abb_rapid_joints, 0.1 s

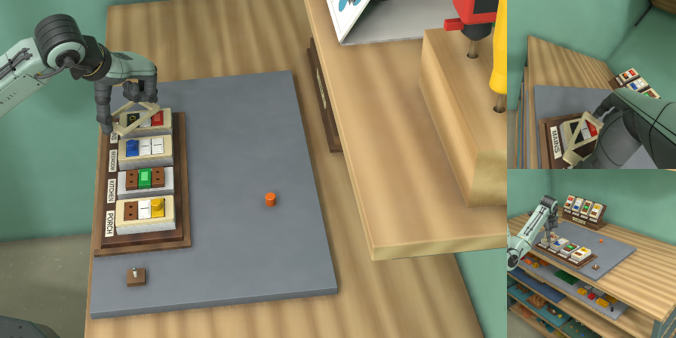R joints 1 -2 123 20 -89 -29, 509 79 106, 0 1 -100, 84 55 0, 66, tips 20 -2 149, 20 112 150, 8 54 76, -14 51 68. Torso joints 687. Camera 460 -1171 1071, 16 72 -68, 96 -26 -5
MoveAbsJ [1.1,-2.0,122.7,20.3,-88.8,-28.8], vmax, fine, tool0;
g_MoveTo 65.5;
Set_thumb [19.6,-1.6,148.7];
Set_index [19.7,112.4,150.4];
Set_middle [8.3,53.7,76.0];
Set_ring [-13.6,51.3,67.6];
Set_torso [686.8];

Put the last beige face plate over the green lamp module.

MoveAbsJ [4.4,-4.2,125.1,14.2,-86.6,-20.5], vmax, fine, tool0;
g_MoveTo 50.1;
Set_thumb [19.8,10.1,149.7];
Set_index [19.8,102.9,151.5];
Set_middle [8.3,53.0,76.5];
Set_ring [-13.5,51.4,67.5];
